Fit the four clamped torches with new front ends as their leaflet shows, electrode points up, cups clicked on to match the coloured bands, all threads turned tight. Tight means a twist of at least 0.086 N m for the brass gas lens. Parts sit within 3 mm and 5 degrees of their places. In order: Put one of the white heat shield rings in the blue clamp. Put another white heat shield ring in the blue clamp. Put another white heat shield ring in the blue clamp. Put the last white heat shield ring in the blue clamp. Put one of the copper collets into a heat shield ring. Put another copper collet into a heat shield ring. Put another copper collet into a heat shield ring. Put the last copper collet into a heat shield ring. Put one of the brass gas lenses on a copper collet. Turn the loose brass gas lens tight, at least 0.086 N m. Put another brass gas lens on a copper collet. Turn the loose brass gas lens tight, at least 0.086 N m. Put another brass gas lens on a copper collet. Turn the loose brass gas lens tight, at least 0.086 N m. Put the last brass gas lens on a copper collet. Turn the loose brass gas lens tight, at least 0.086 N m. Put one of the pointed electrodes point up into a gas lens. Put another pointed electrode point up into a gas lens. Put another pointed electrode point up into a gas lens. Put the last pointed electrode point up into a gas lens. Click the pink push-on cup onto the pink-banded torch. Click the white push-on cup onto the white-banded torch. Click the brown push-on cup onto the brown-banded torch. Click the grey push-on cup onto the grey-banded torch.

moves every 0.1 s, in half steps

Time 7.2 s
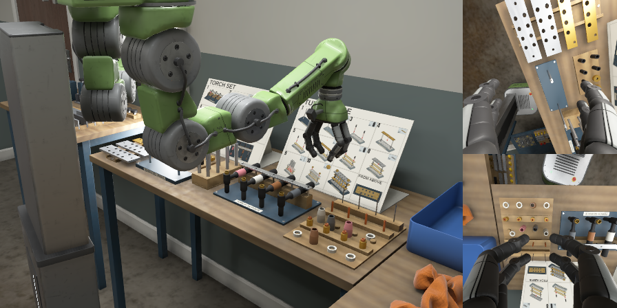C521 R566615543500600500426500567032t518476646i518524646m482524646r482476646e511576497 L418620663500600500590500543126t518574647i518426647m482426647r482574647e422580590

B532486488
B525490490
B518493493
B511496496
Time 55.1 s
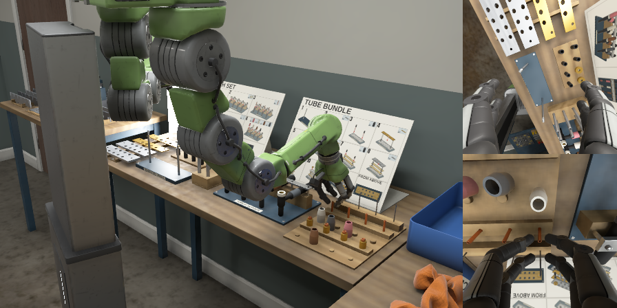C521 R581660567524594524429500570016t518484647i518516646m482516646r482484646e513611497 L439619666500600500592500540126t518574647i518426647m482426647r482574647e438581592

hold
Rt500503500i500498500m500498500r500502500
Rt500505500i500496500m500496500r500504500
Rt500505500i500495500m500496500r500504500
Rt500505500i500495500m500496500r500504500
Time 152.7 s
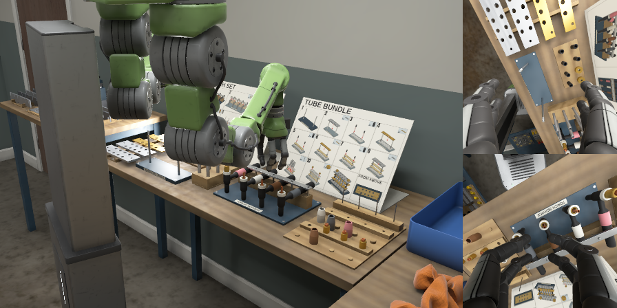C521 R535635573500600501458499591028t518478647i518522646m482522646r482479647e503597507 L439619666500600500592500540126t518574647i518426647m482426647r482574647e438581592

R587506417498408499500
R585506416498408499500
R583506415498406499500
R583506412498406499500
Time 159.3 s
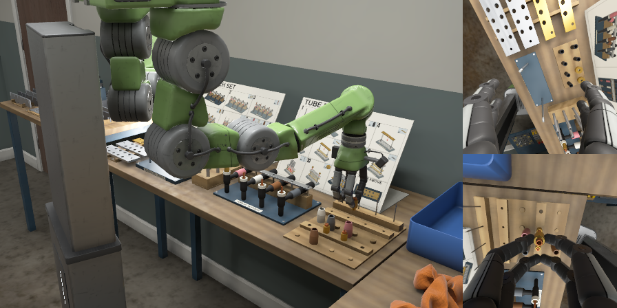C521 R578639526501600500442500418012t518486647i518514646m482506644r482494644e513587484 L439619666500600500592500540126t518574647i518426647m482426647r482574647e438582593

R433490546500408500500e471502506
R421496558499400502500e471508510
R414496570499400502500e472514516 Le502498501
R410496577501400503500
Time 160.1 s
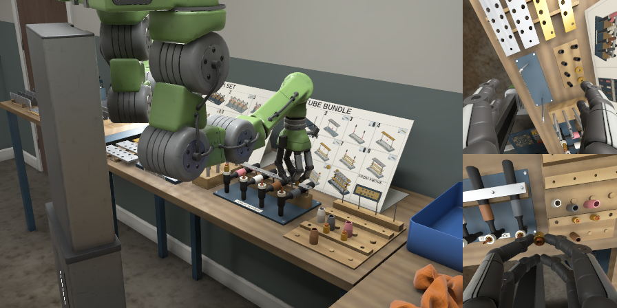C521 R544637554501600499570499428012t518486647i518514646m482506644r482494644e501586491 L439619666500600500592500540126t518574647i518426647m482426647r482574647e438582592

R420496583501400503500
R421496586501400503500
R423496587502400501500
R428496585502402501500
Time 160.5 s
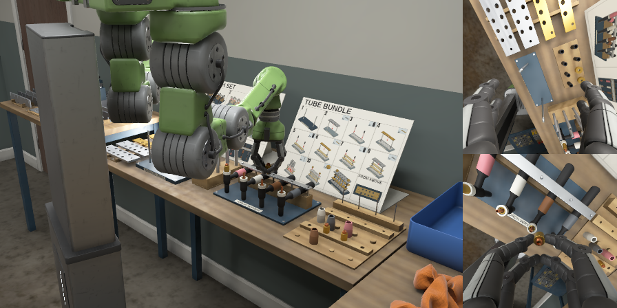C521 R528637572500600499600500491012t518486647i518514646m482506644r482494644e499582501 L439619666500600500592500540126t518574647i518426647m482426647r482574647e438582592

R437496579502410501500
R456506555502440501500
R475516530503470499500
R489516510502490501500
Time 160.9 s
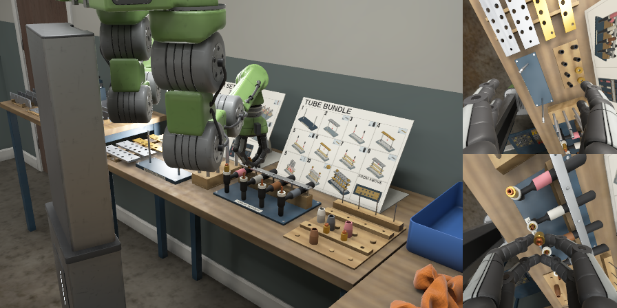C521 R518638585501600499593500536012t518486647i518514646m482506644r482494644e497580511 L439620666500600500592500540126t518574647i518426647m482426647r482574647e438582592

R495508501
hold
R499498497503500499500
R501498498
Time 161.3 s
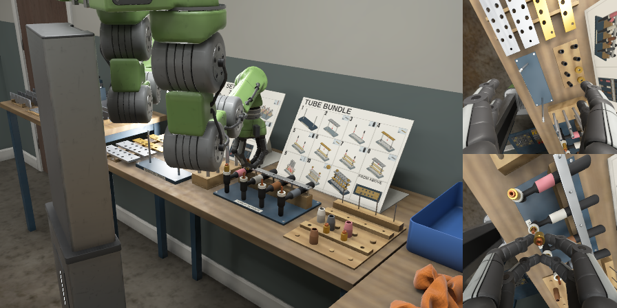C521 R518639585500600499593500537012t518486647i518514646m482506644r482494644e497580511 L439619666500600500592500540126t518574647i518426647m482426647r482574647e438582592

hold
hold
hold
hold
R486502492
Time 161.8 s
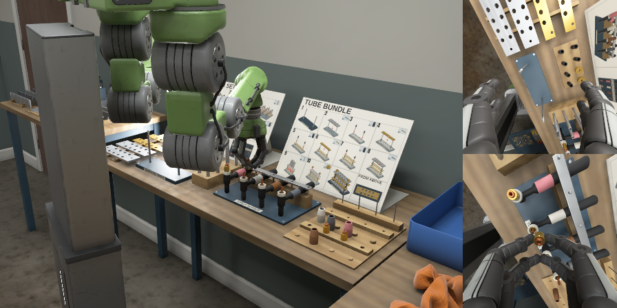C521 R518639586500600500593500537012t518486647i518514646m482506644r482494644e497580511 L439619666500600500592500540126t518574647i518426647m482426647r482574647e438582592

R477508488
R478512489
R490514494
R498520496
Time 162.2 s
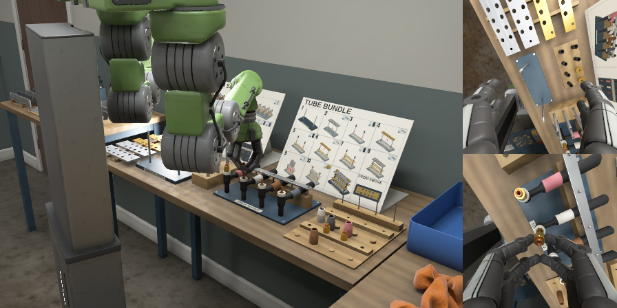C521 R514642584501600500593500537012t518486647i518514646m482506644r482494644e495582509 L439619666500600500592500540126t518574647i518426647m482426647r482574647e438582592

R501522498
R501524498
R501522498
R499512497
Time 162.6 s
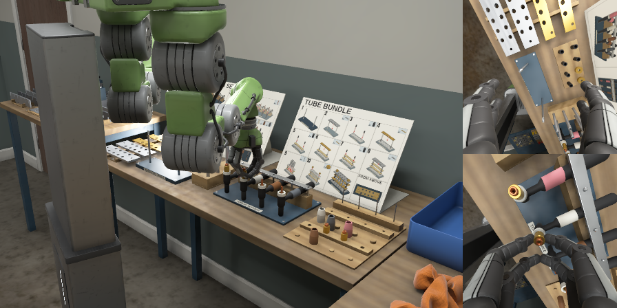C521 R515647585500600500593500537012t518486647i518514646m482506644r482494644e496584509 L439620666500600500592500540126t518574647i518426647m482426647r482574647e438582592

hold
hold
R499500497
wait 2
R491500495500550500500t500514494i500480491m500488495r500512494
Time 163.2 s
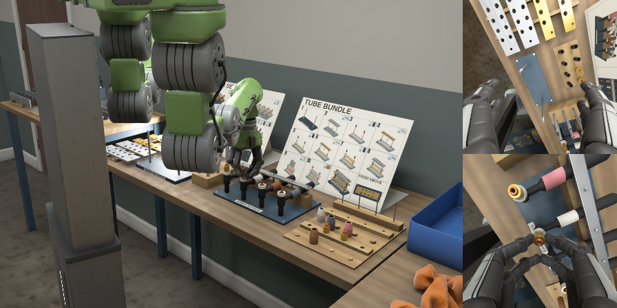C521 R515647584500600500593500537012t518486647i518514646m482506644r482494644e496585509 L439619666500600500592500540126t518574647i518426647m482426647r482574647e438582592

R485500494500600500500t500516493i500477490m500485493r500515493
R481500496500624500500t500517492i500477489r500515492
R481500500500626500500
R484500504502626501500r500515492
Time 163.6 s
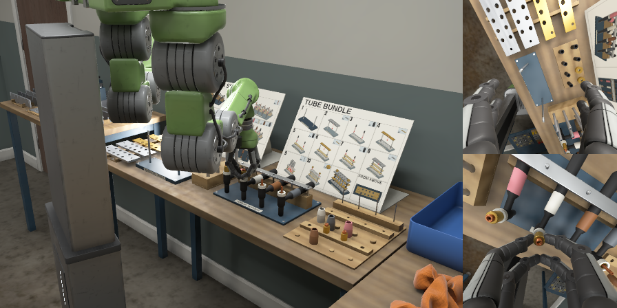C521 R511647584500600500592500462011t518486646i518513646m482505644r482495644e494589509 L439619666500600500592500540126t518574647i518426647m482426647r482574647e438582592

R486500508502626501500
R489500510500626500500
R490500513500626500500
R495500513500626500500
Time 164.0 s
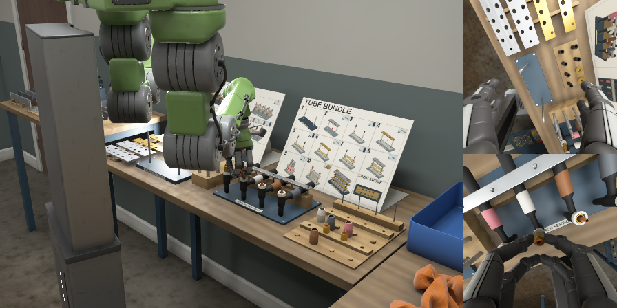C521 R509647587500600500529500404011t518486646i518513646m482506644r482495644e494592511 L439619666500600500592500540126t518574647i518426647m482426647r482574647e438582592

R499500513500626500500
R503500514500626500500
R507500511500626500500
R511500509502626501500
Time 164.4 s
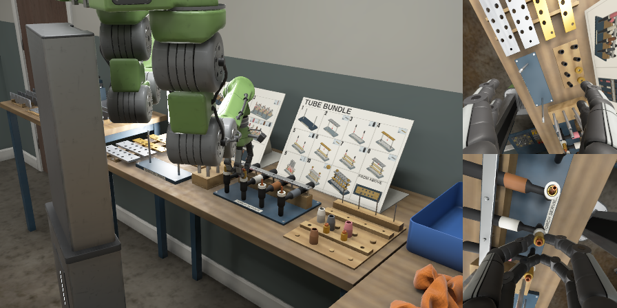C521 R509647591500600500444500417011t518486646i518513646m482506644r482495644e494595515 L439620666500600500592500540126t518574647i518426647m482426647r482574647e438582592

R514500508502626501500
R516500505500626500500
R516500500500626500500e508500510
R516500496500626500500
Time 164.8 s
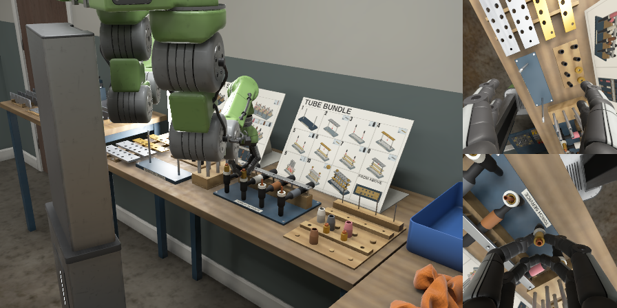C521 R512647593500600500400500492011t518486646i518513646m482506644r482495644e496596518 L439620666500600500592500540126t518574647i518426647m482426647r482574647e438582592

R517500491500626500500
R516500489500626500500
R514500485500626500500
R511500481502624501500
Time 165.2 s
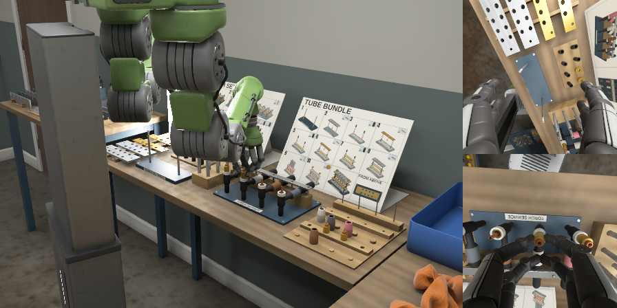C521 R516648592500600500431500572011t518486646i518513646m482506644r482495644e497598517 L439620666500600500592500540126t518574647i518426647m482426647r482574647e438582592

R508500479500624500500
R503500479500626500500
R499500478500626500500
R496500479500626500500
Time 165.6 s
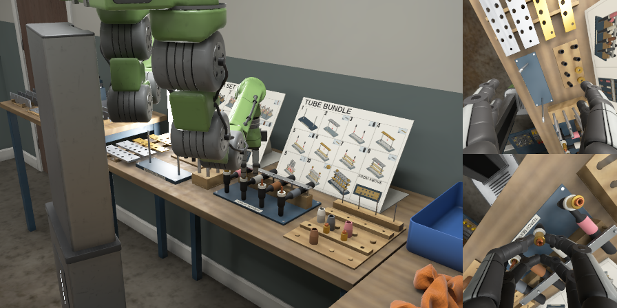C521 R517648588500600500512500599011t518486646i518514646m482506644r482495644e498603515 L439619666500600500592500540126t518574647i518426647m482426647r482574647e438582592

R493500480500624500500
R488500481500626500500
R486500485500618500500t500512495i499482492m500489494r500512494
R489500491500576500500t500504498i500494498m500496498r500504498
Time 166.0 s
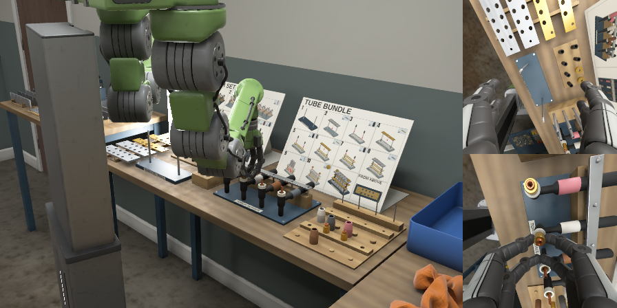C521 R515648585500600500584500554012t518486646i518514646m482506644r482495644e497606512 L439619666500600500592500540126t518574647i518426647m482426647r482574647e438582592

R496500495500530500500t500499500i500501500m500501500r500499500
Rt500499500m500501500r500499500
Rt500498500i500501500m500502500r500498500
Rt500498500i500502500m500502500r500498500
Rt500496500i500504500m500503500r500496500
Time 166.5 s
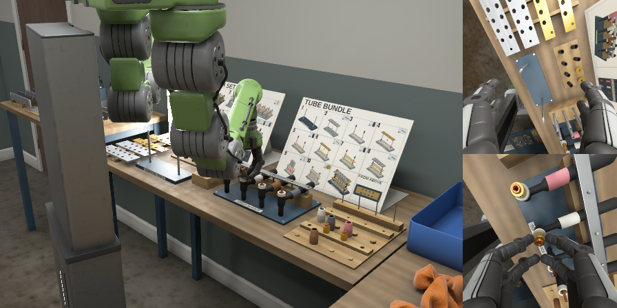C521 R515648585500600500590500543017t518483646i518516647m482508644r482492644e497607512 L439619666500600500592500540126t518574647i518426647m482426647r482574647e438582592

Rt500497500m500503500r500497500
Rt500499500i500502500m500507501r500493501
Rm500507502r500493502
R499498497500492500500m500507502r500493502
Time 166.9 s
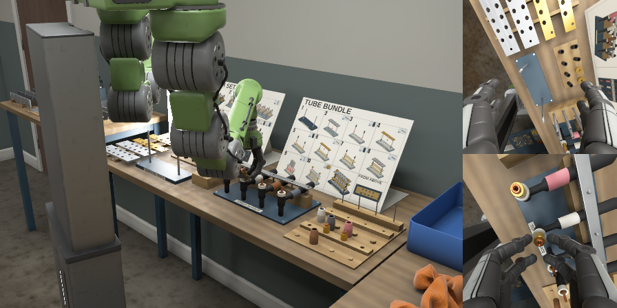C521 R515648585500600500590500543022t518481646i518519647m482514645r482486645e497607512 L439619666500600500592500540126t518574647i518426647m482426647r482574647e438582592

R506498501500450500500
R510498506500406500500t500499500m500503501r500497501
R512498512500380500500
R506498513500376500500
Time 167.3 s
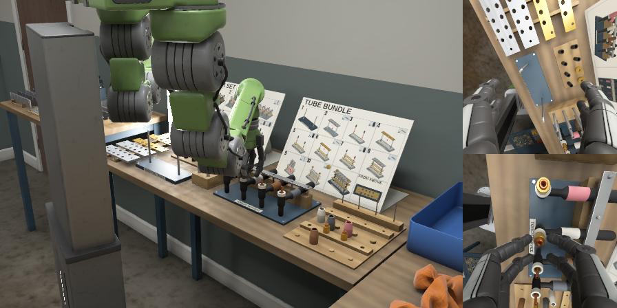C521 R516648586500600500555500584023t518481646i518519647m482519646r482481646e497605514 L439619666500600500592500540126t518574647i518426647m482426647r482574647e438582592

R503498514500374500500
R500498516500374500500
R495498516502374501500
R492498514502376501500
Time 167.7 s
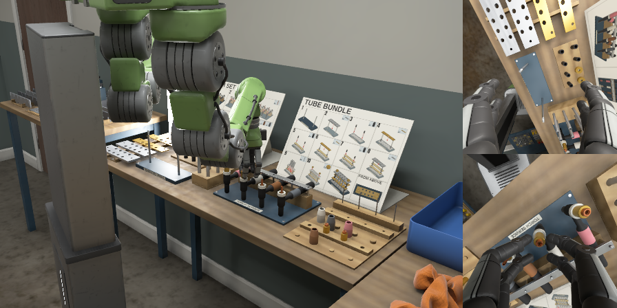C521 R517648590500600500469500595023t518480646i518519647m482519646r482481647e498601517 L439619666500600500592500540126t518574647i518426647m482426647r482574647e438582592

R489498510501374498500e496478507
R486498508501374498500
R484498504500376500500
R483500501500376500500
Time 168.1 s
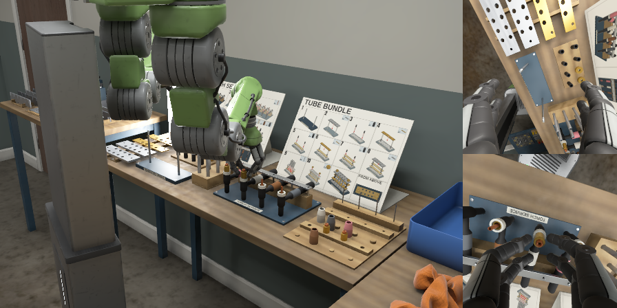C521 R514648592500600500407500536023t518480646i518519647m482519646r482481647e497597518 L439620666500600500592500540126t518574647i518426647m482426647r482574647e438581592

R482496499502374501500
R481498493500374500500
R483500490500374500500
R484498488500374500500
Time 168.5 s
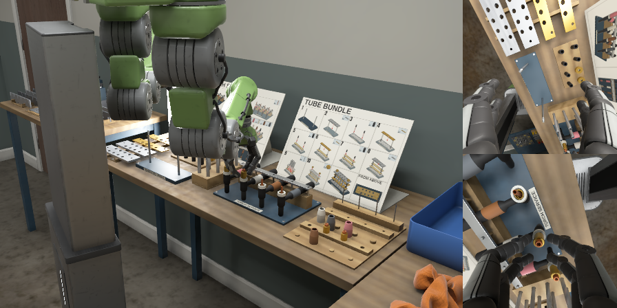C521 R511648592500600500413500450023t518480646i518519647m482519646r482481647e495596517 L439620666500600500592500540126t518574647i518426647m482426647r482574647e438581592

R486498485500376500500
R491498480500376500500
R493498480500374500500
R499498478500374500500
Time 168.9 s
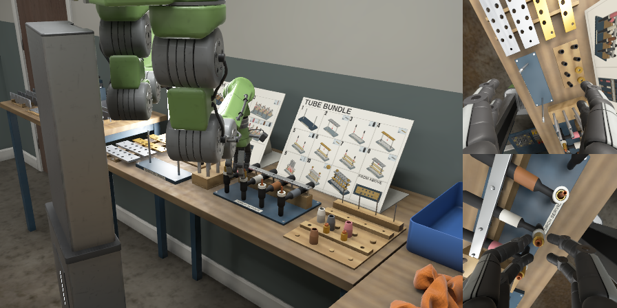C521 R509648589500600500483500401023t518480646i518519647m482519646r482481647e494594513 L439619666500600500592500540126t518574647i518426647m482426647r482574647e438581592

R502500480500374500500
R507500481500376500500
R508498482500374500500
R512498484500374500500
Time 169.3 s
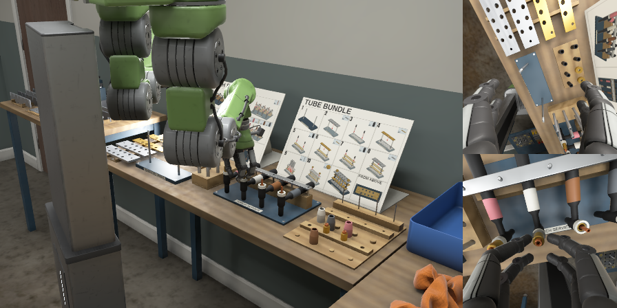C521 R509648586500600500557500418023t518480646i518519647m482519646r482481647e494592510 L439619666500600500592500540126t518574647i518426647m482426647r482574647e438581592

R516498489500374500500
R517498491500374500500
R517498494500374500500
R515500498500384500500t500502500i500497500m500497500r500503500
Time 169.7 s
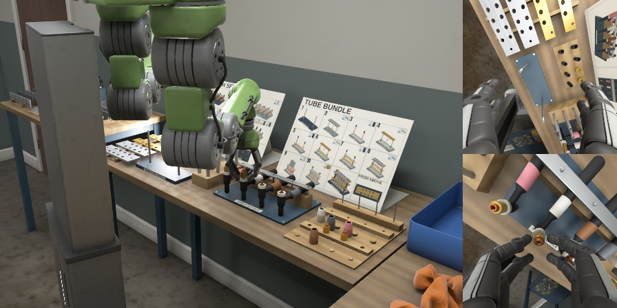C521 R513648584500600500600500505023t518480646i518519647m482519646r482481647e495589509 L439619666500600500592500540126t518574647i518426647m482426647r482574647e438581592

R508498498500426500500t500504500i500495500m500495500r500505500
R504498498500468500500t500504500
R499498497500494500500t501500500i500499500m500499500r500501500
Rt500503499i500493498m500494498r500506498
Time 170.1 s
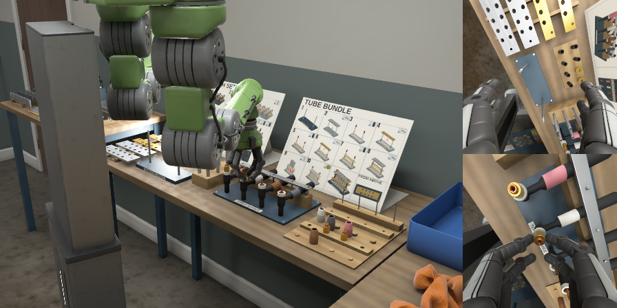C521 R515648584500600500593500538016t518484646i518516647m482515647r482485647e496587509 L439620666500600500592500540126t518574647i518426647m482426647r482574647e438581592

Rt500509496i500485493m500486494r500514494
Rt500515494i500477489m500479490r500521490
hold
Rt500514495i500477490m500487494r500513494
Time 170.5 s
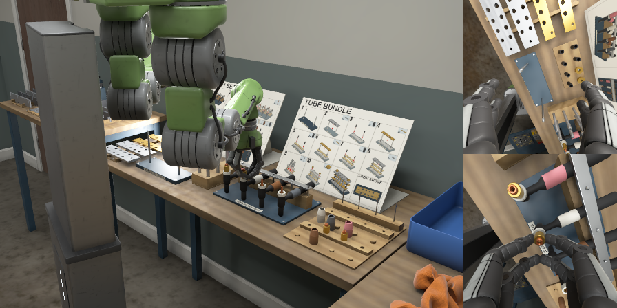C521 R515648584500600500593500537012t519486645i518514646m482506643r482494643e496587509 L439620666500600500592500540126t518574647i518426647m482426647r482574647e438581592

Ri500478490
Rt500512495i500479491m500489495r500511495
Rt500510495i500482492m500491496r500509496
Rt500508497i500485494m500494498r500506498
R498498496500508500500t500506498i500488496m500497499r500503499
R491498495500550500500m500497499
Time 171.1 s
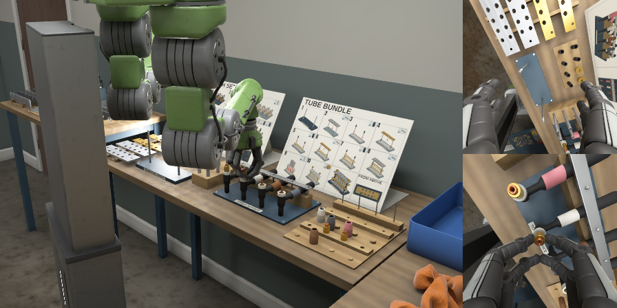C521 R515648584500600500594500535013t519486646i518514646m482506644r482494644e496587509 L439620666500600500592500540126t518574647i518426647m482426647r482574647e438581592

R484500495500594500500t500505498i500489496m500498499r500502499
R480500498500620500500t500504498i500491497m500499500r500501500
R481500500500624500500i500492497m500501500r500499500
R481500505500626500500i500493497
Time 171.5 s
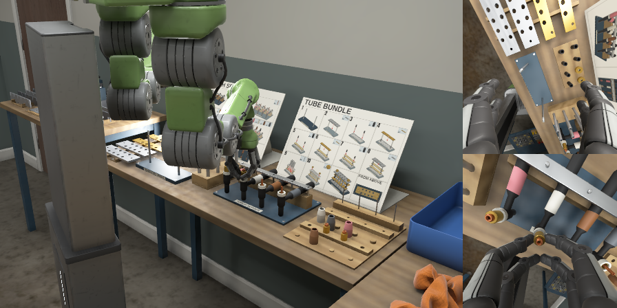C521 R511648584500600500593500462013t518485646i518514646m482507644r482493644e494591509 L439619666500600500592500540126t518574647i518426647m482426647r482574647e438581592

R483500509501626498500i500492497m500499499r500501499
R487498513500626500500t500507497i500489495m500495498r500505498
R492498514500624500500t500510497i500485494m500492497r500508497
R495498516500626500500t500511496i500483493m500491496r500509496
